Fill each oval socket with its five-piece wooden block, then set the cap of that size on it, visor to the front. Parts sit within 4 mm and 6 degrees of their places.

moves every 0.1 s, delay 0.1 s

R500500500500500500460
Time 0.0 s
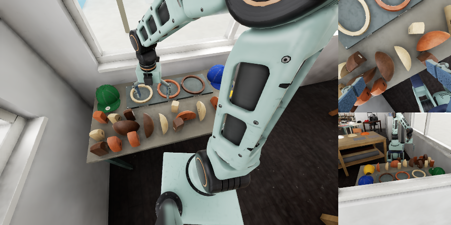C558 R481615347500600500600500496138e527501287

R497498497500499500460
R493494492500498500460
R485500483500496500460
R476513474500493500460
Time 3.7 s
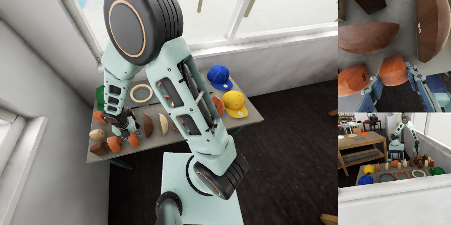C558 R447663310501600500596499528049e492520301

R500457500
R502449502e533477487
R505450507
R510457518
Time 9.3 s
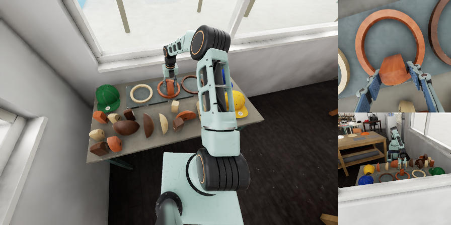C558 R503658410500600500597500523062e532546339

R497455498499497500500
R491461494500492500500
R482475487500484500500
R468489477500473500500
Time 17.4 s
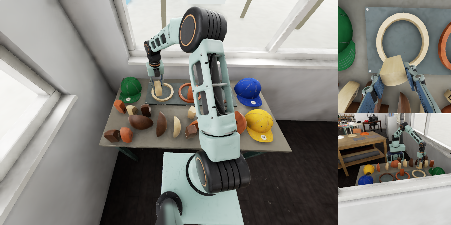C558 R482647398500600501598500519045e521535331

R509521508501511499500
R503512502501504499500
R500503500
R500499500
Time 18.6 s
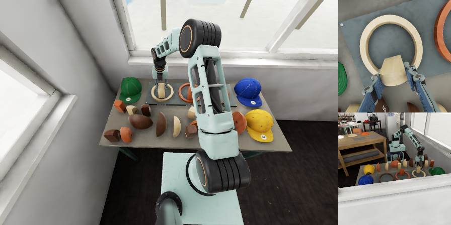C558 R487657401500600500600500497045e522541336

R500506499
R500505499
R500505499
R500506499
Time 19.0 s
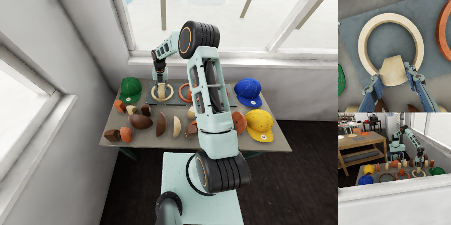C558 R487660401500600500600500497045e522542336

R500505499
R500503499
hold
hold
R500500500
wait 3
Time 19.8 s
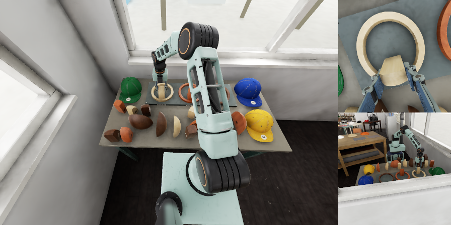C558 R487661401500600500600500497045e521543336

R500500500500500500513
hold
hold
hold
R500497500
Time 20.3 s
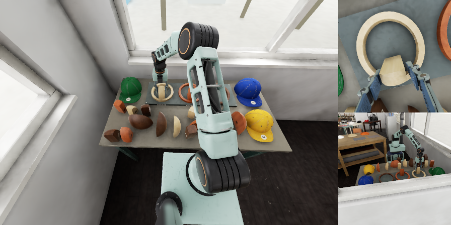C558 R487661401500600500600500497058e521543337

R500488500
R500476500
R500462500
R498457498
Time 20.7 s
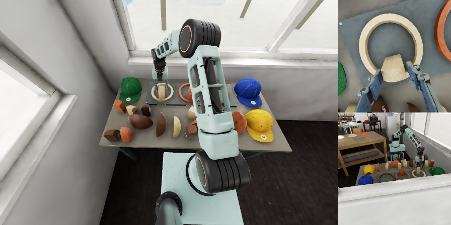C558 R487656401500600500600500497058e522540335

R493464495500501500500
R486476489499503500500
R474488481499506500500
R464496474500507500500
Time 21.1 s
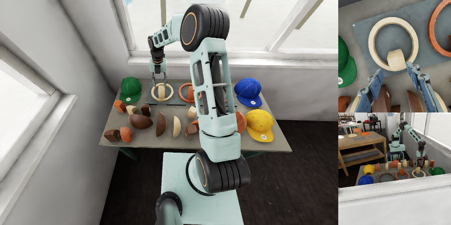C558 R484641398499600500600501495058e521532329

R457500468500508500500
R455501466499509500500
R454502466499509500500
R454502465500509500500
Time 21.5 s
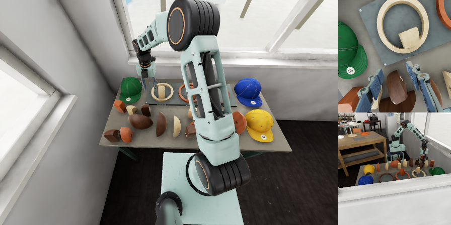C558 R466640386499600500598501483058e512528324

R453502465500509500500
R455502465500509500500
R459504469499508500500
R465507474499507500500e482506494
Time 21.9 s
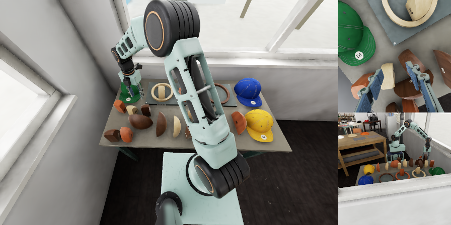C558 R447641371500600500595500469058e501527317

R476511482500505501500
R487512490
R495507496
R498503499500500500500
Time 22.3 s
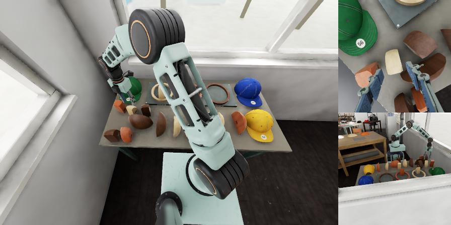C558 R435645362500600500593500462058e494530316

R500500500
hold
hold
R499513500499501500503
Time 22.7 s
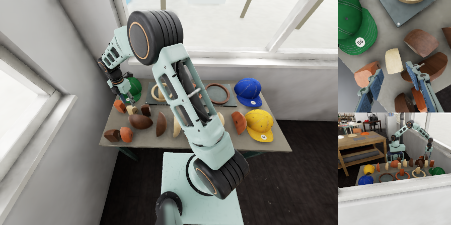C558 R435646362500600500593500462058e494530316

R498527500
R498539500
R499541500
R500533499
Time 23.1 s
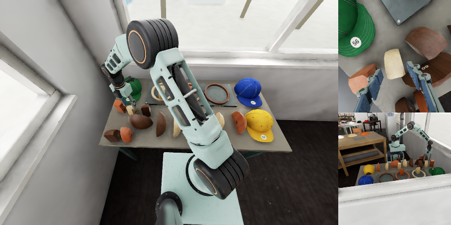C558 R434656362500600499592499461061e491535318

R500521500
R500509500
hold
hold
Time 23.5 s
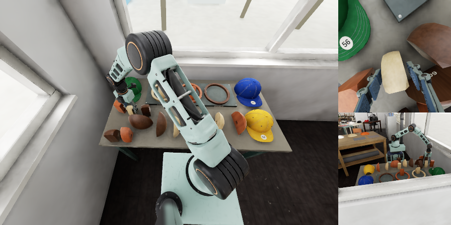C558 R434666362500600499592499461061e488541321

R500499500500500500469
R500500500
R500500500
hold
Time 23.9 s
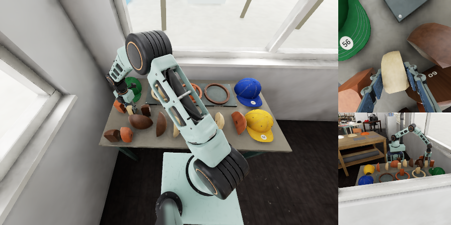C558 R434666362500600499592500461046e488541321

hold
hold
R500499500
R500491500
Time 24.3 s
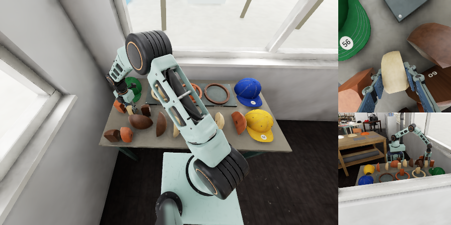C558 R434666362500600499592500461045e488541321

R500480500
R500464500
R501453501
R505452505500499500500
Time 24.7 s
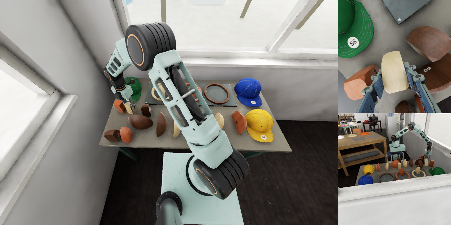C558 R435655362500600499592500461045e490536318

R510460511500498500500
R521468523500496499500
R531474534499494499500
R537480542499493500500
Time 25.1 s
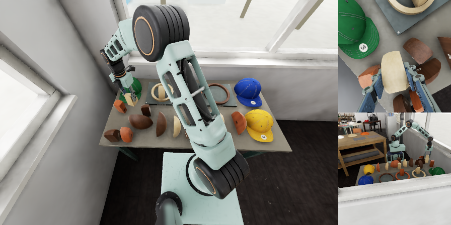C558 R441638369500600499594499466045e497528316

R540486545500492500500
R541490546501492500500e524508519
R541492546501492500500
R542493546500492500500
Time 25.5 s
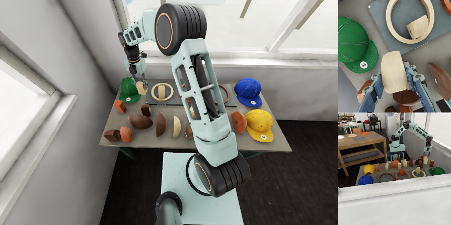C558 R458632388500600499597500477045e507530323

R542493547500492499500
R541494546501492499500
R540494545501492500500
R536498540501493500500
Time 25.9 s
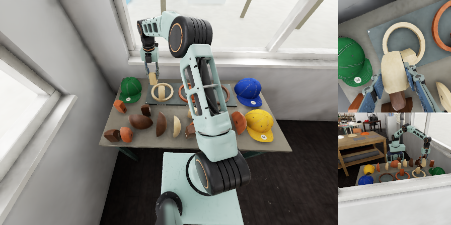C558 R476629408500600498599500489045e514538332

R529504532501495500500
R518516521501497499500
R509529512501498499500
R503545505
